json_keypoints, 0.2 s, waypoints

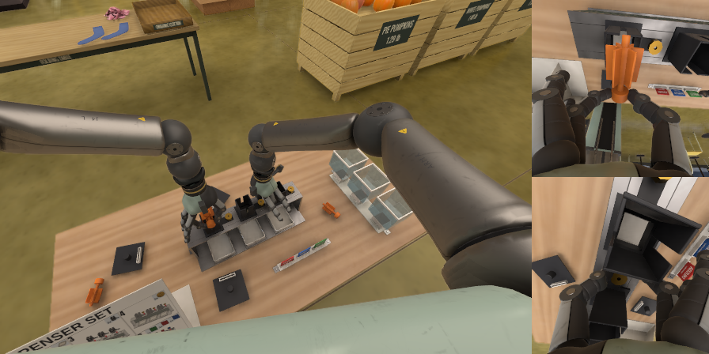R 552 -53 149, -1 0 -100, -73 -68 1, 22, tips 0 -19 144, 23 101 130, 0 21 147, -23 99 133. L 442 123 240, -20 -7 -98, 34 -94 -1, 19, tips 0 18 145, 23 -78 145, 0 -18 146, -23 -78 145. Base. Camera 133 -10 864, 59 -7 -80, -12 -99 0
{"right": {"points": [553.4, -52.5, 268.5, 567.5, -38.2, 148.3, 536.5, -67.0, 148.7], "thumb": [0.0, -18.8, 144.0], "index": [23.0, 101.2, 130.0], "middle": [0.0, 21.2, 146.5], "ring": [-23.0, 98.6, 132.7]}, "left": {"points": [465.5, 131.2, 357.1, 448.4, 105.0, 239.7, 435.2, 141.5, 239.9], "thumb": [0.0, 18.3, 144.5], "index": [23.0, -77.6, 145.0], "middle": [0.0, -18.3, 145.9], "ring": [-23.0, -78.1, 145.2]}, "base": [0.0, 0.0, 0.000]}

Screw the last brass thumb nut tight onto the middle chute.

{"right": {"points": [548.3, -46.2, 269.7, 560.5, -31.8, 149.6, 532.6, -60.1, 149.9], "thumb": [0.0, -16.7, 142.8], "index": [23.0, 101.3, 129.9], "middle": [0.0, 21.6, 146.6], "ring": [-23.0, 101.3, 130.3]}, "left": {"points": [464.1, 132.0, 357.8, 445.0, 111.7, 240.5, 436.6, 134.7, 240.4], "thumb": [0.0, -0.2, 136.6], "index": [23.0, -77.7, 144.9], "middle": [0.0, 9.7, 132.9], "ring": [-23.0, -78.3, 145.2]}, "base": [0.1, 0.5, 0.001]}
